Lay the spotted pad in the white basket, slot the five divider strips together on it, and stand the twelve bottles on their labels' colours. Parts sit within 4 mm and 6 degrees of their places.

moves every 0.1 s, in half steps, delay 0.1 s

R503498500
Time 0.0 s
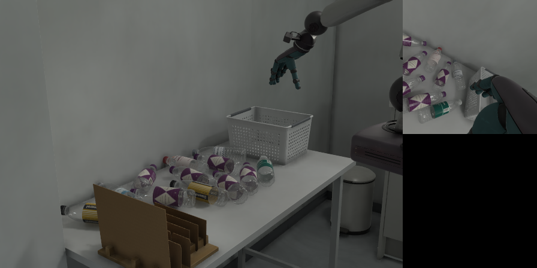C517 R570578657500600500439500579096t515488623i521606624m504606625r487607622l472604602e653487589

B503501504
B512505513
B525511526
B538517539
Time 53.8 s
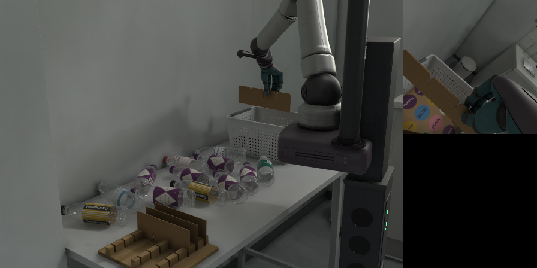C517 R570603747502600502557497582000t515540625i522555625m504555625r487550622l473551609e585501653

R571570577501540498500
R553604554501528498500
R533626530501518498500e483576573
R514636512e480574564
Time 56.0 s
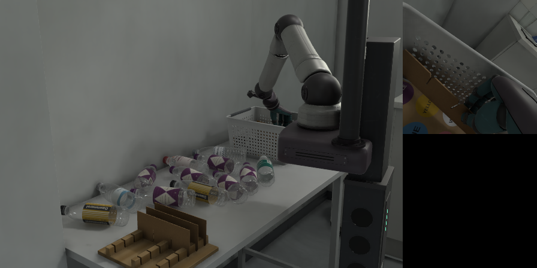C517 R583650761503600502575496566000t515540625i522555625m504555625r487550622l473551609e577533682

R509522501493500503500
R512528501492500504500
R507524500
R504520498
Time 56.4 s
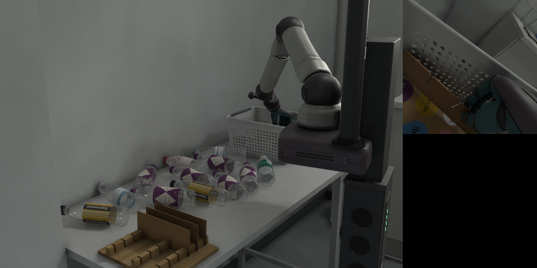C517 R584653761502600499575499566000t515540625i522555625m504555625r487550622l473551609e579535683

R501518498
R503512500
R506504502
R508502503
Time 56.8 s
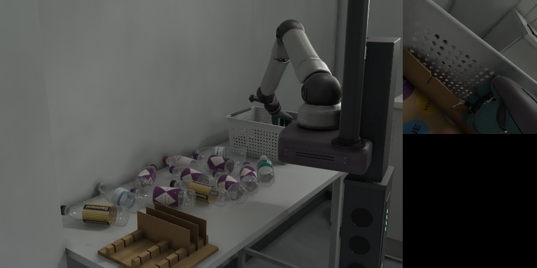C517 R584656761501600498575500566000t515540625i522555625m504555625r487549622l473551609e579538685

R508502503
R506500502t500501500i500499500
Rt500499500i500501500m500501500r500501500l500501500
Rt500497500i500504500m500504500r500504500l500504500
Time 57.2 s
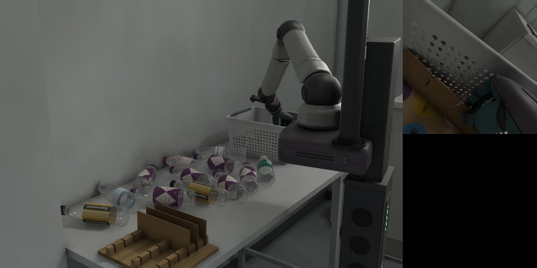C517 R586656762501600498575500566001t515539625i522555625m504555625r487549622l473551609e580538685

Rt500495500i500506500m500506500r500504499l499506500
Rt500492499i500507500m500506500r500514501l500511500
Rt500494500i500504500r500511500l500509500
Rl500507500
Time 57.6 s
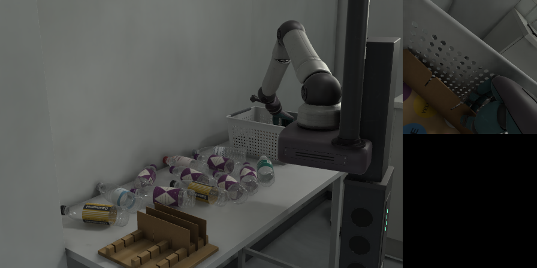C517 R586656762501600498575500566011t515534625i522560625m504560625r487555622l472557609e580538685

Rt500499500l500504500
Ri499500500
hold
hold
R501478496t500498500i500502500m500502500r501502500l500502500e511486495
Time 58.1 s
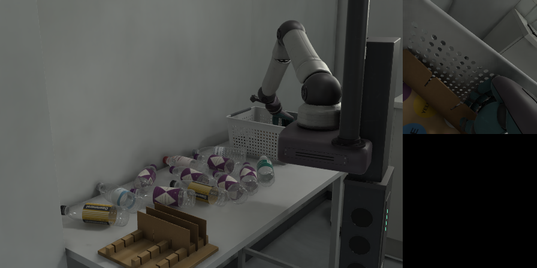C517 R586656762501600498575500566016t515531624i521562625m504562625r487563622l472565609e580538685

R501456496
R501432498
R501416498
R501394498
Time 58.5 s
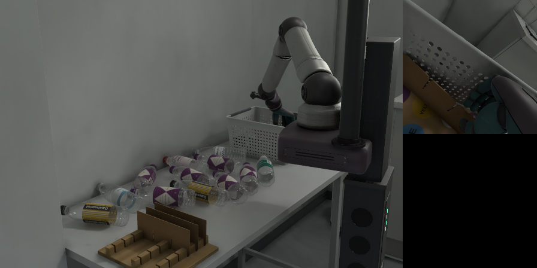C517 R586651762501600498575500566020t515529624i521564625m504564625r488565622l472567609e581534683

R499374494e525428457
R490362486500494500500
R476366471500486500500
R454392448500472500500
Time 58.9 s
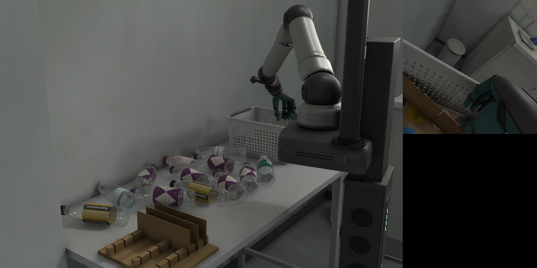C517 R585632762501600499575500566020t515529624i521564625m504564625r488565622l472567609e585523677

R431424427500462500500
R416458411500454500500e496434429
R412482406500450500500
R413494405500450500500
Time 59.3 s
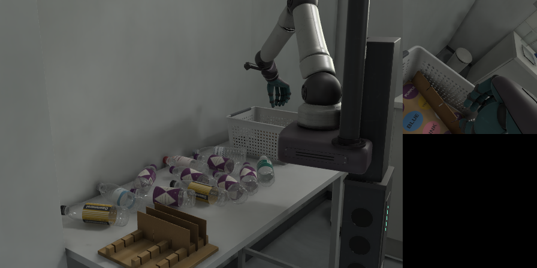C517 R576617752501600499561500579020t515529624i521564625m504564625r488565622l472567609e584509664

R413498405500448500500
R414498403500450500500
R415498401499450502500e491466447
R418500401499450502500e494470449
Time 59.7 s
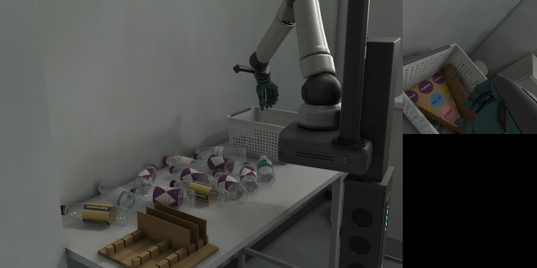C517 R561617736502600500536499593020t515529624i521564625m504564625r488565622l472567609e582502654

R421500400499450502500e496474453
R422500399500450500500e493476454
R422498399500450500500
R425498398500450500500
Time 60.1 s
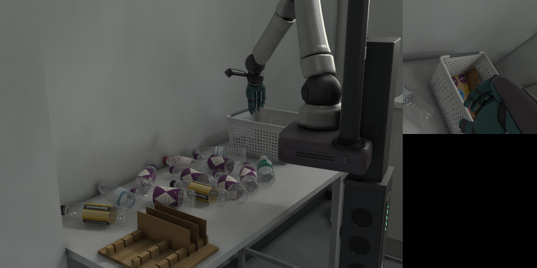C517 R547617720502600500508499600020t515529624i521564625m504564625r488565622l472567609e581497646

R427500398499450502500
R430500397499450502500
R430500397499450502500
R431498396499448502500
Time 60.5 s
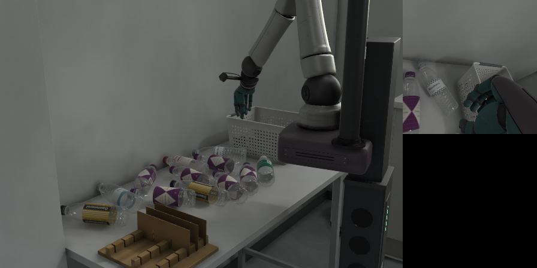C517 R535617704501600501479499598020t515529624i521564625m504564625r488565622l472567609e579494639

R433500394499448502500
R437500395500450500500
R437500395500450500500
R438498393500450500500
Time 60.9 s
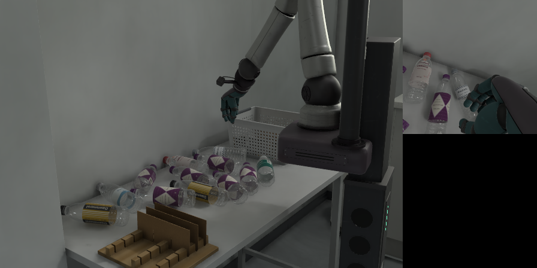C517 R523617686501600501451499587020t515529624i521564625m504564625r488565622l472567609e579492634

R439498391499450502500
R442498391499450502500
R445500391499450502500
R445498391499450502500
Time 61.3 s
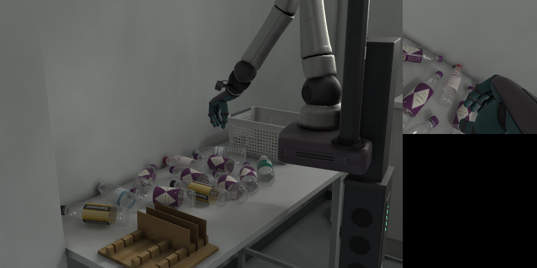C517 R512617668501600502428499570020t515529624i521564625m504564625r488565622l472567609e579492632

R446500389499450502500
R449498388499448502500
R449500388499448502500
R452498388499450502500
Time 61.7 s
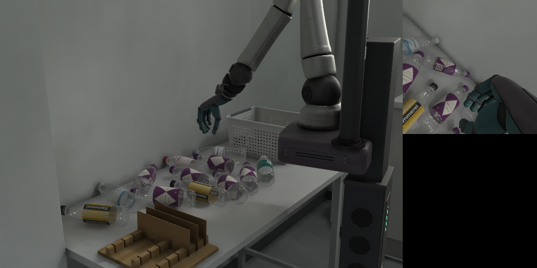C517 R503617650500600501411499546020t515529624i521564625m504564625r488565622l472567609e578492632

R453498386499450502500
R454498385499450502500e467508501
R455498383499450502500e461508500
R458498382499450502500
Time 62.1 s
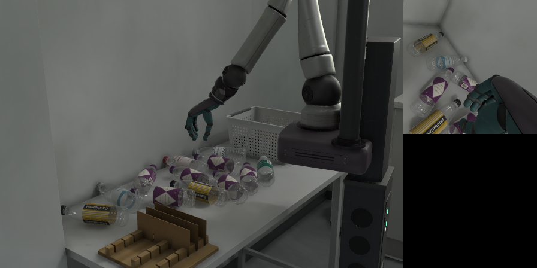C517 R495617631499600501402499519020t515529624i521564625m504564625r488565622l472567609e574493634

R459498384499450502500
R462498383499450502500
R463498382499450502500
R465498380500450500500
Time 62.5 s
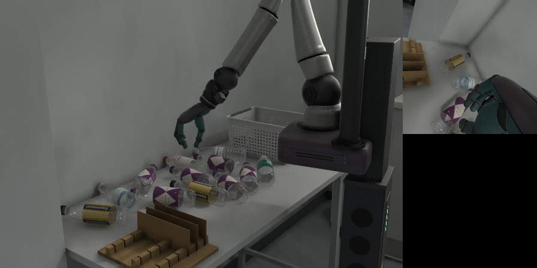C517 R487617612498600500401498490020t515529624i521564625m504564625r488565622l472567609e566495633

R466498378500450500500
R467498377499450502500
R470498376499450502500
R471498377499450502500e443516455
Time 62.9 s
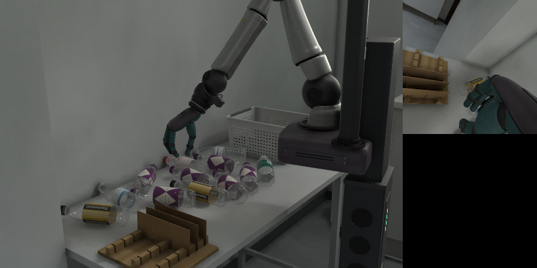C517 R481617592498600500408498462020t515529624i521564625m504564625r488565622l472567609e557496627

R473498378499450502500e444518451
R474500377499450502500e442522454
R477506376500450500500e439528455
R477526379500450500500e424544462
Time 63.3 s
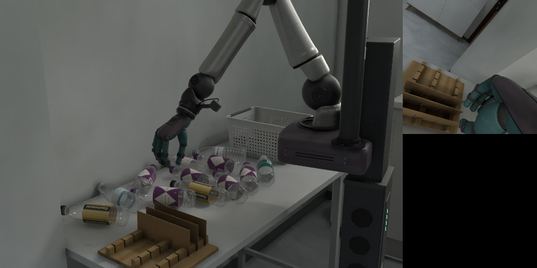C517 R476617571498600499422498437020t515529624i521564625m504564625r488565622l472567609e547499619

R480554389498454499500e409562470
R485590416497466500500e397580486
R492614445497478500500e394594509
R497616473499490502500e406598529
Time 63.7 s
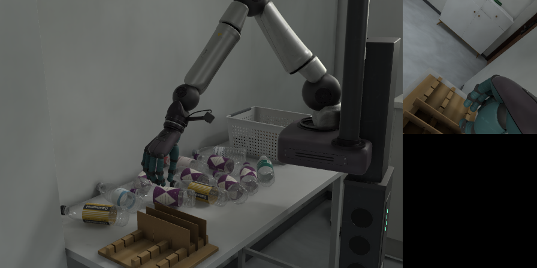C517 R472624552499600499442498419020t515529624i521564625m504564625r488565622l472567609e534508612

R501598491
R501562498
hold
R502508501
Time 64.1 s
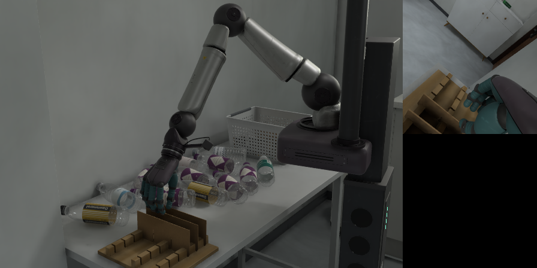C517 R472642549499600498446498416020t515529624i521564625m504564625r488565622l472567609e520522617

hold
hold
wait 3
R505498503
hold
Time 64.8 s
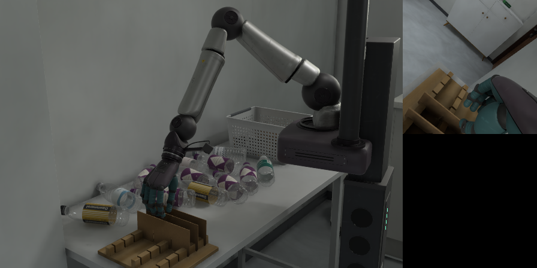C517 R471643549498600498446498416020t515529624i521564625m504564625r488565622l472567609e519523618

hold
hold
R502498501
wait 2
R503522502
R503544502
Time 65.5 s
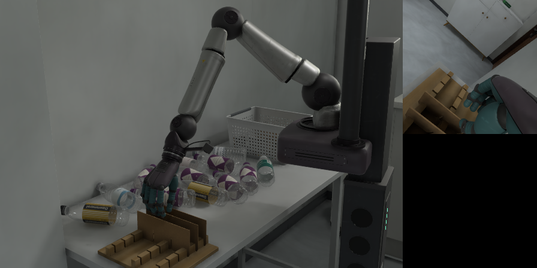C517 R472643549498600498446498416020t515529624i521564625m504564625r488565622l472567609e520523618

R503560502
R500558500
R501538498
hold
